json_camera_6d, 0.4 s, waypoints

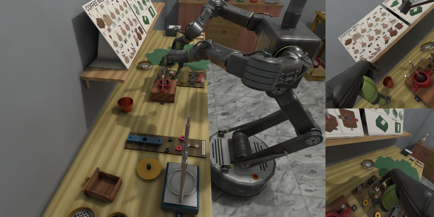R 68 -330 1212, -30 77 57, -27 -64 72, 33, tips 15 14 124, 15 78 125, 7 45 62, -10 43 56, -22 41 51. L 30 -193 959, -37 58 73, 84 55 -1, 54, tips 15 0 125, 15 -94 125, 6 -44 74, -10 -40 66, -22 -39 60. Base. Camera 760, 0 -75 -66
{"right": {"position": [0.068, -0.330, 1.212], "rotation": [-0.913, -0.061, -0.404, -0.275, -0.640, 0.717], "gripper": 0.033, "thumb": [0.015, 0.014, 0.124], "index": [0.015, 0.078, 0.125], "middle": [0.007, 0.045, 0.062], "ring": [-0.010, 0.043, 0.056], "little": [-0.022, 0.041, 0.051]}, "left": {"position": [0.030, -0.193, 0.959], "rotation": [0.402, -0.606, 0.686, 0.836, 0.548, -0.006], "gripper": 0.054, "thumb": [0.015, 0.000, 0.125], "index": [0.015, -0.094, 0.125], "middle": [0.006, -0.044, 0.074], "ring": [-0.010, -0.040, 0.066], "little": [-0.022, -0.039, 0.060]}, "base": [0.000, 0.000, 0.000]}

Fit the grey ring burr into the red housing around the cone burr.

{"right": {"position": [0.046, -0.320, 1.150], "rotation": [-0.913, -0.061, -0.404, -0.275, -0.640, 0.717], "gripper": 0.017, "thumb": [0.018, 0.036, 0.120], "index": [0.017, 0.057, 0.121], "middle": [0.007, 0.044, 0.063], "ring": [-0.011, 0.043, 0.056], "little": [-0.022, 0.041, 0.051]}, "left": {"position": [0.042, -0.145, 0.934], "rotation": [0.519, -0.568, 0.639, 0.758, 0.651, -0.037], "gripper": 0.054, "thumb": [0.016, 0.000, 0.125], "index": [0.016, -0.095, 0.125], "middle": [0.006, -0.044, 0.074], "ring": [-0.010, -0.040, 0.066], "little": [-0.021, -0.039, 0.060]}, "base": [0.000, 0.000, 0.000]}
